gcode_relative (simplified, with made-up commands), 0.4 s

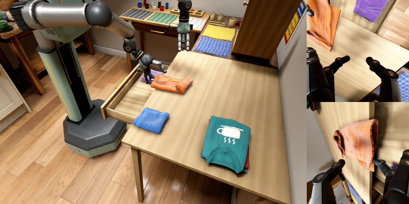R 593 52 847, 76 6 -65, -65 4 -76, 65, tips 0 -42 145, 23 103 129, 0 40 147, -23 101 131. L 663 254 941, 10 -18 -98, -32 92 -20, 40, tips 0 30 145, 23 -101 131, 0 -28 147, -23 -102 129. Base. Camera 905 -811 1508, -27 66 -70, 92 38 1

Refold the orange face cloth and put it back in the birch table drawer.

T1 G91 G1 X-3.7 Y0.8 Z-3.8 A0.0 B0.0 C0.0 S49.4
T1 M100 (thumb) 0.0 5.2 0.0
T1 M100 (middle) 0.0 -4.8 0.0
T2 G91 G1 X0.0 Y0.0 Z0.0 A0.0 B0.0 C0.0 S39.8
